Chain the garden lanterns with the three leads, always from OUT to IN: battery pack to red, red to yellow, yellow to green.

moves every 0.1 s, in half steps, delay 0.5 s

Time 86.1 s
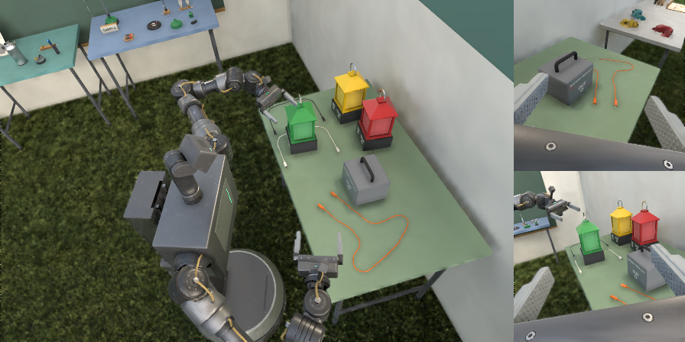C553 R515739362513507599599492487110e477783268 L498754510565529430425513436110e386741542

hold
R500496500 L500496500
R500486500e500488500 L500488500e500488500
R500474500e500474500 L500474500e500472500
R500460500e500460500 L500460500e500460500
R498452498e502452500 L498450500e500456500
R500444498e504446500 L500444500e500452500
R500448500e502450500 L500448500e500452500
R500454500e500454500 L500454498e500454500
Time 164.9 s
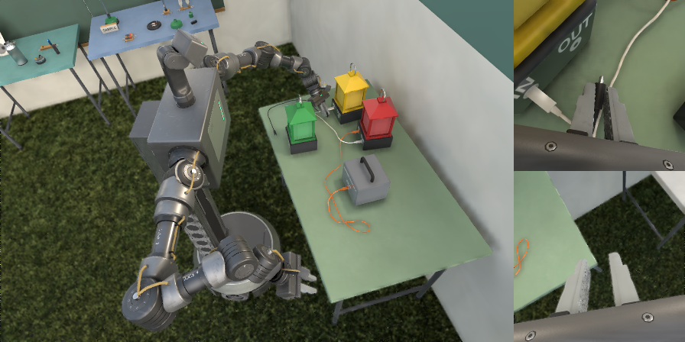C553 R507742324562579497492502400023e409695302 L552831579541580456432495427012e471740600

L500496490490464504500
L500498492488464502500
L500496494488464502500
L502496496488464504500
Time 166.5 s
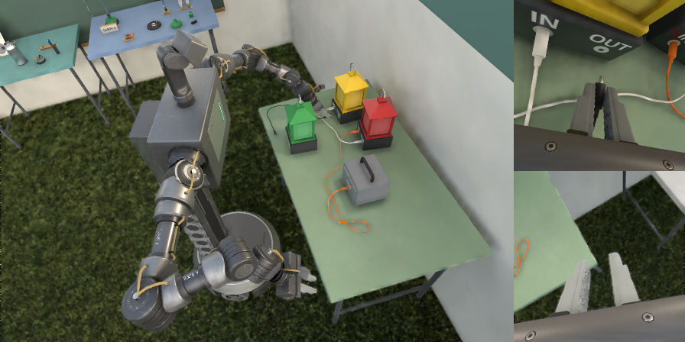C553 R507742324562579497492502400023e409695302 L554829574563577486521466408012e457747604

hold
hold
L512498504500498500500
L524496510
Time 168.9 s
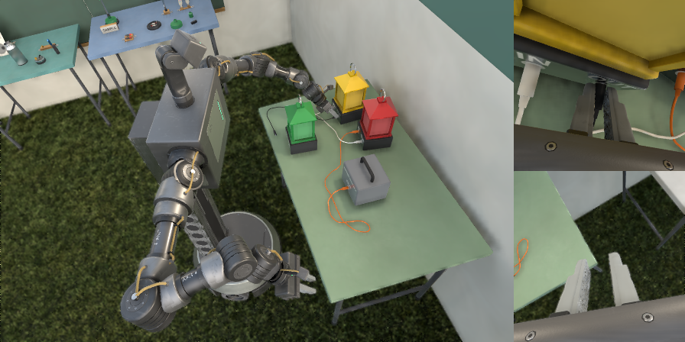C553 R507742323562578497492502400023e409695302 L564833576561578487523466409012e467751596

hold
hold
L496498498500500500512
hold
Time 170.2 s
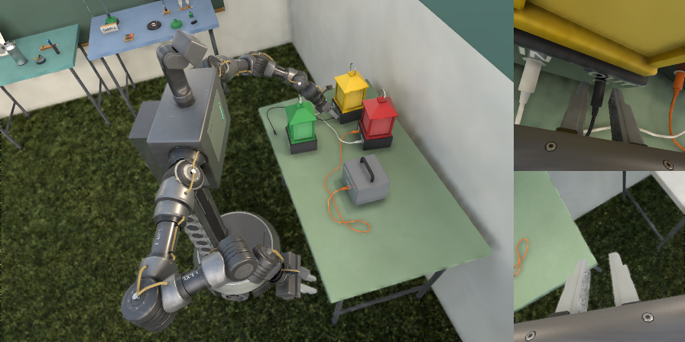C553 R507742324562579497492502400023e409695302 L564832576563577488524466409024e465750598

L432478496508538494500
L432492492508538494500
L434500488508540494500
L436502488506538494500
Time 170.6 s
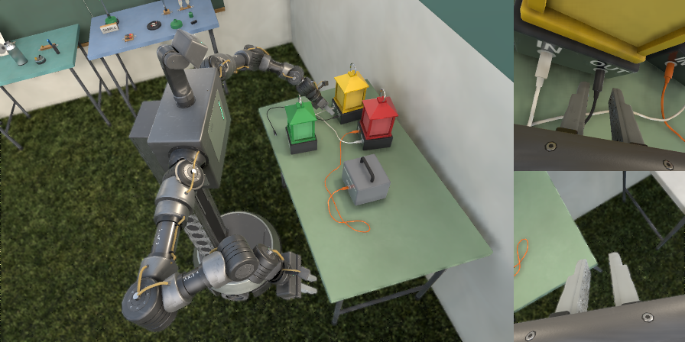C553 R507742324562579497492502400023e409695302 L554822577563576484517467407039e456742607

L436502488506538494500
L434502488506538494500
L434502488506540494500
L434504490506540494500
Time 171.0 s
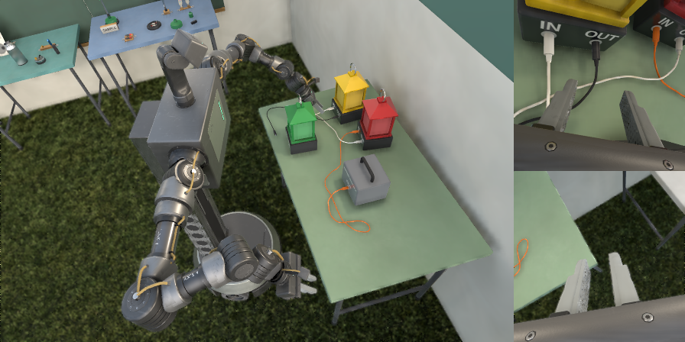C553 R507742324562579497492502400023e409695302 L542819576561575474494472404050e448733613

L434504490508538494500
L432504490508538496500
L432504488506538494500
L432504488506538494500
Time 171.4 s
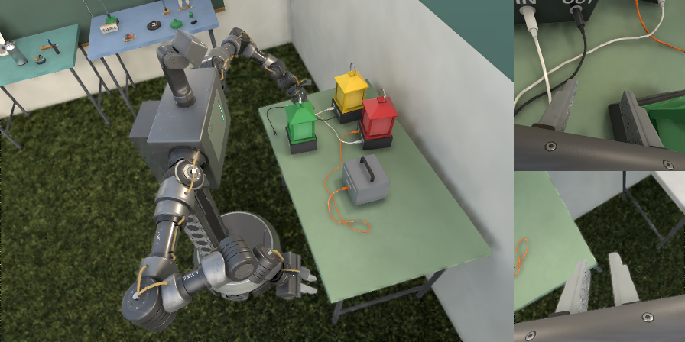C553 R507742324562579497492502400023e409695302 L529820574556574462468477408050e443727616

L430506488508538494500
L434504490508538494500
L432508488508538496500
L432510488508538496500
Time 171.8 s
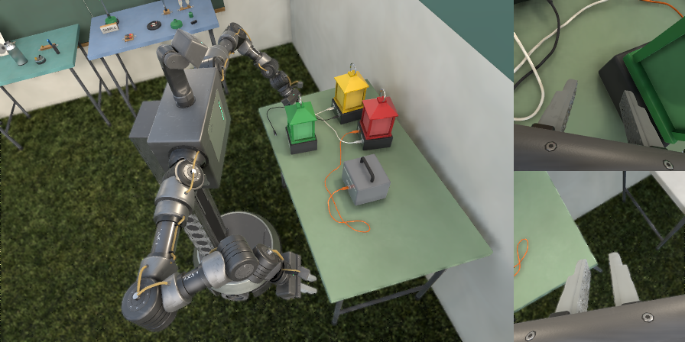C553 R507742324562579497492502400023e409695302 L515820572547574453444484419050e440722618

L428512486508540496500
L428512486506540494500
L434510486506536494500
L440510488506532496500
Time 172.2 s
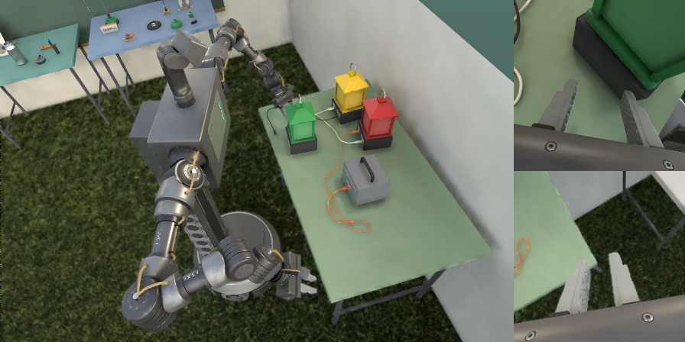C553 R507742324562579497492502400023e409695302 L502821570537575445424490436050e438718619

L452510492506526496500
L468508494504518498500
L484504496
hold
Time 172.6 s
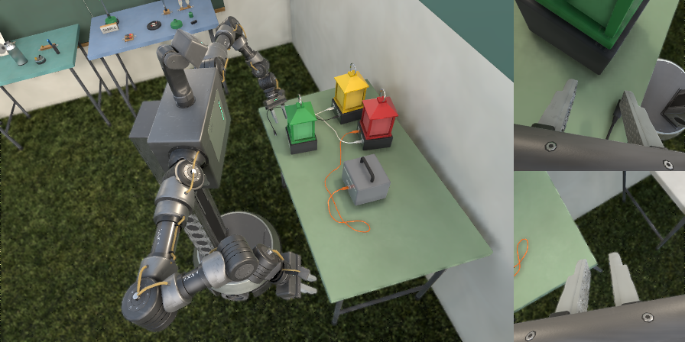C553 R507742324562579497492502400023e409695302 L488824567524577441409497458050e437716619

L500500500500500500500
hold
hold
L502516496500502500474
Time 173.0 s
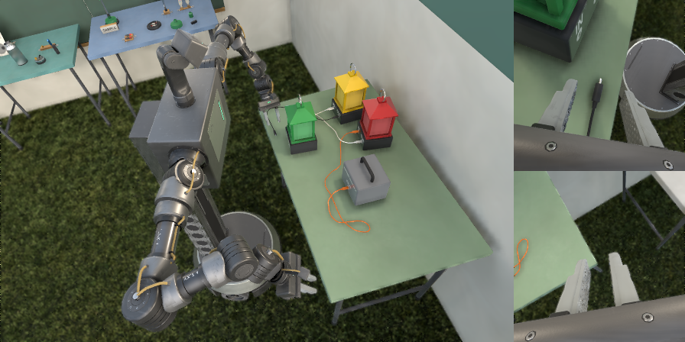C553 R507742324562579497492502400023e409695302 L479825566516579441404500473050e437715619

L504534492
L506548488500504500500
L506548490
L504542492
L502534494
L500528496
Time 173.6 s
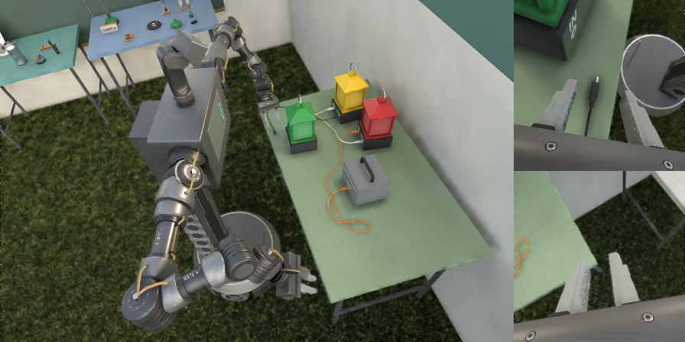C553 R507742323562579497492502400023e409695302 L479830565516579440403500474050e437719619

L500526496
L500518500
hold
hold
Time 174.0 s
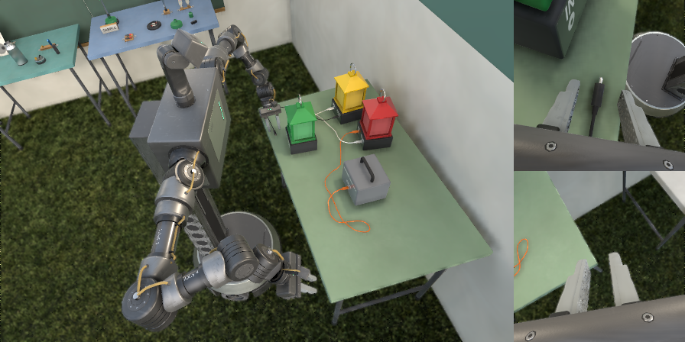C553 R507742324562579497492502400023e409695302 L480838563515579440403500476024e438727617

L500502500502502498477
hold
L500502500500500500500
hold
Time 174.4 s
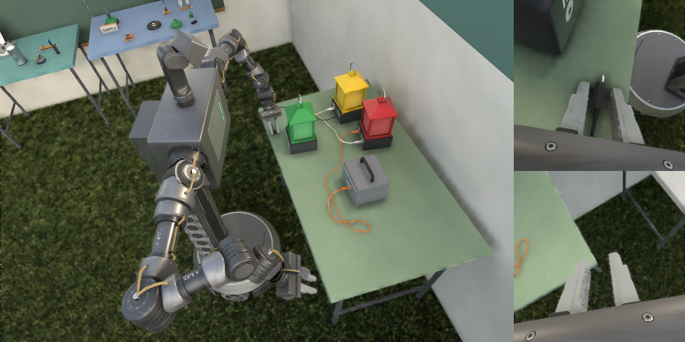C553 R507742324562579497492502400023e409695302 L480840563515579440403500476023e439730616

hold
hold
hold
L502480500
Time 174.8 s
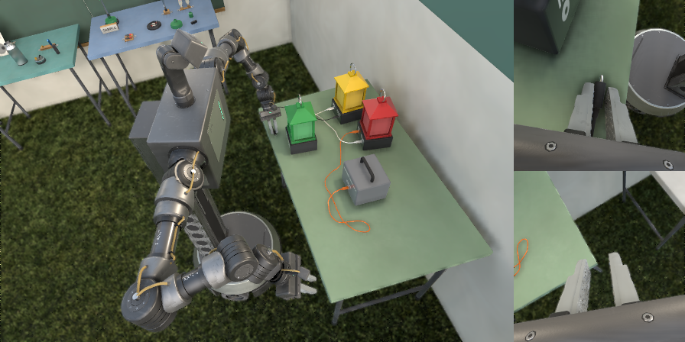C553 R507742323562579497492502400023e409695302 L480840563515579440403501476012e439730616

L502460500500498500500
L500450494500488500500
L500456486500474500500
L500470482500466500500
L502482482500462500500
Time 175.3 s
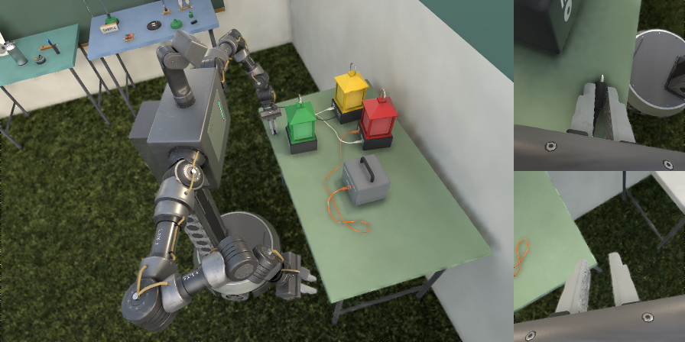C553 R507743324562579497492502400023e409696302 L480839563515579440403500476012e439730616

L502490482498460500500
L502492482498460498500
L502494482500460498500
L500492482500458500500
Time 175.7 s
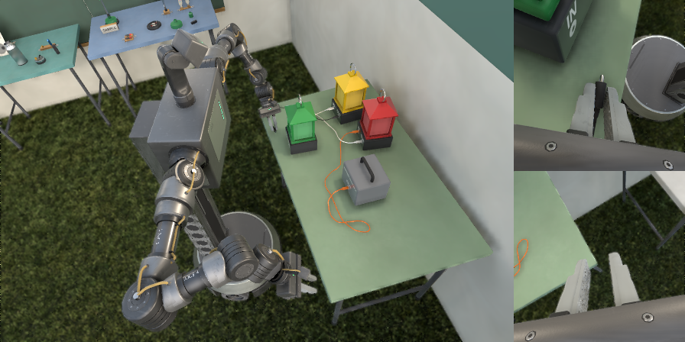C553 R507742323562579497492502400023e409695302 L480831561523579444407500462012e437721618

L500492482500460500500
L500494482500460500500
L502496482500460500500
L502496484500458500500
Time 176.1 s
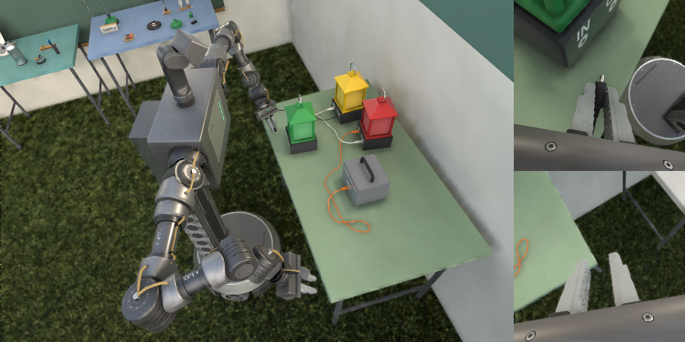C553 R507742324562579497492502400023e409695302 L481829558536579450419500441012e435721619

L502498486500460500500
L502498486500460498500
L502498486500460498500
L502500486500458500500
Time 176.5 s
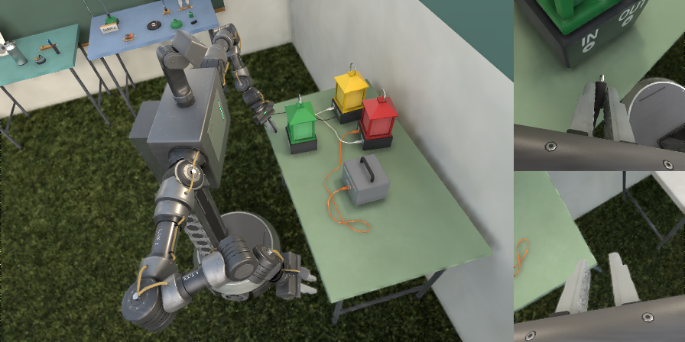C553 R507742323562579497492502400023e409695302 L481828554548579462438500421012e432725618

L502500486500460500500
L502500486500460500500
L500500486500460498500
L502502488500460498500
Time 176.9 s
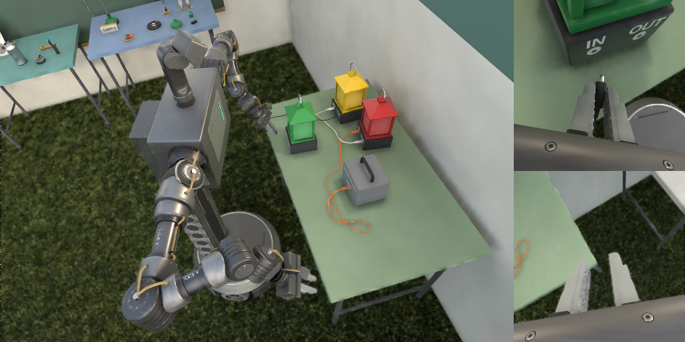C553 R507742324562579497492502400023e409695302 L481828551557579477462500407012e429734616

L504508490502466500500e466586444
L510514494502474500500
L516524498502484500500
L522528502
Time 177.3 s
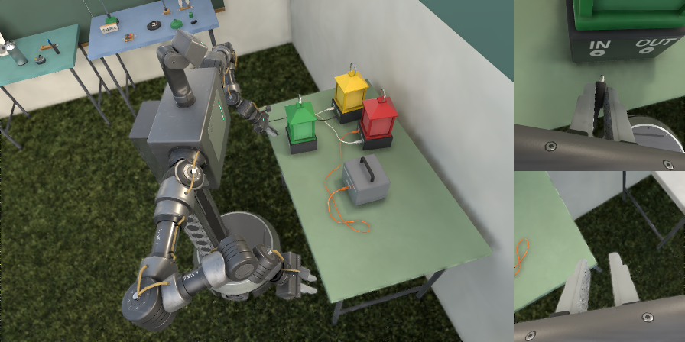C553 R507742324562579497492502400023e409695302 L481827549561579493490500401012e423749609

L516520504500498500500
hold
L500502500
hold
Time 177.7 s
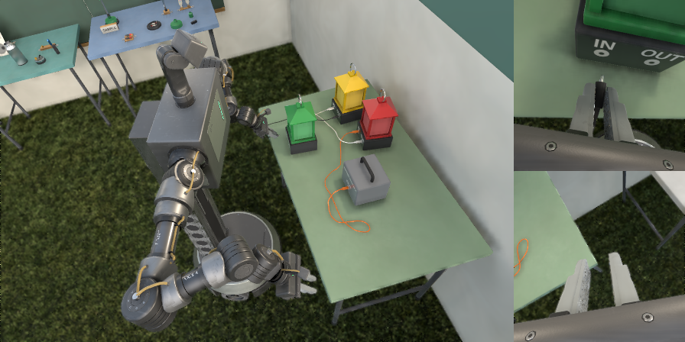C553 R507742323562579497492502400023e409695302 L483830547561579508512500401012e418762600

hold
L514498504
L524496506
L528498508
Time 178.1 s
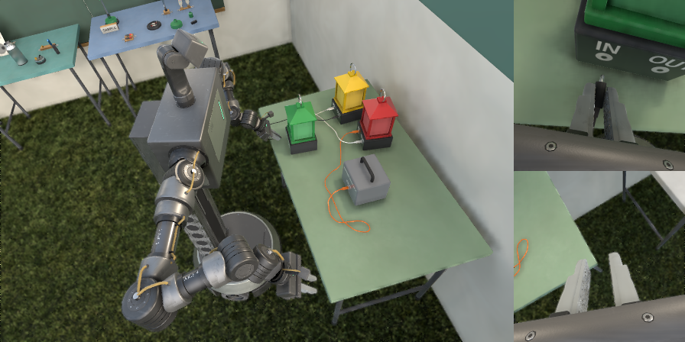C553 R507742324562579497492502400023e409695302 L485833547561579508513500401012e420763600

L522500506
L518500504
L516498502
L516500502
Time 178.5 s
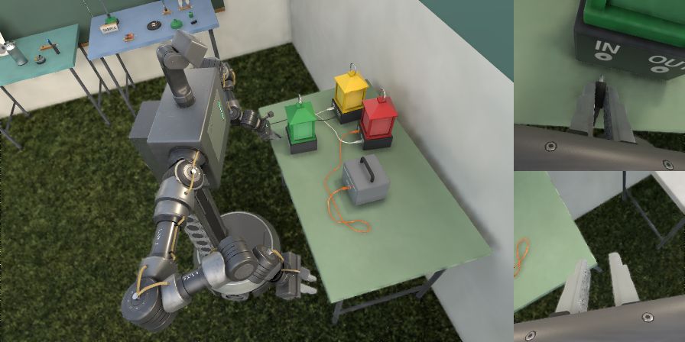C553 R507742323562579497492502400023e409695302 L487833547561578508513500401012e422762600

L520500502
L526500502
L528500502
hold
